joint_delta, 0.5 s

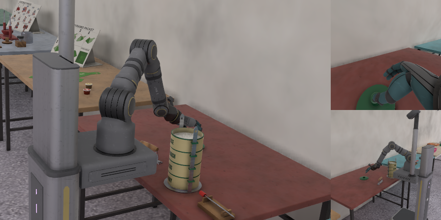R joints -40 50 -6 103 64 -36 34, 561 235 860, 57 46 -69, 62 -78 0, 48, tips 13 9 105, 18 70 105, 4 70 106. Torso joints 574. Base. Camera -661 -1362 1589, 53 79 -31, 84 -53 8

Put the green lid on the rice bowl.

R489575509440536458514501t500500500i500501500m500500500 B500500500
